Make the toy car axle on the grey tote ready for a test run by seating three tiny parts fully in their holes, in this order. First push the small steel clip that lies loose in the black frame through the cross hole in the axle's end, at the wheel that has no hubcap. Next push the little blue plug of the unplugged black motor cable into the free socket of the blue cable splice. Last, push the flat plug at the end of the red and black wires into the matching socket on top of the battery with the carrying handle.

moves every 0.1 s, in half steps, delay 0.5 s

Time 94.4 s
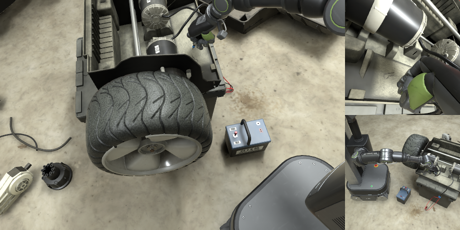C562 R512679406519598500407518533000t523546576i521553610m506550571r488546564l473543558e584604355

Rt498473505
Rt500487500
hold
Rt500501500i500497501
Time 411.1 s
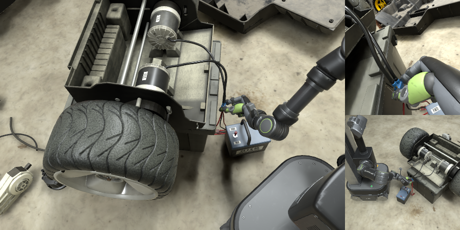C562 R531716370413545520535528590008t516532614i521562612m507551561r488548555l474545551e610636360

R501480520511484504500
R499480521508488503500
R498482523505494502500
R497486524503498501500
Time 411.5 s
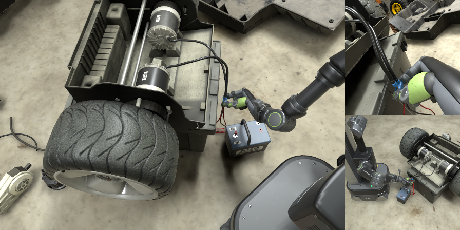C562 R532711373409540510520520596008t515532614i521562612m507551561r488548555l474545551e618634359

R495486525
R495488525
R497490521
R496492515
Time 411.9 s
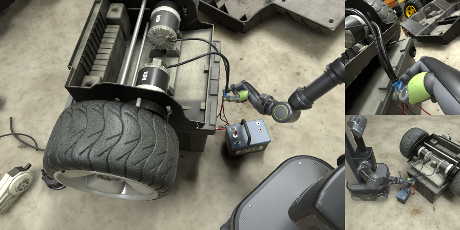C562 R532708377407537503509513599008t515532614i521562612m507551561r488548555l474545551e623633357

R497494508
hold
hold
hold
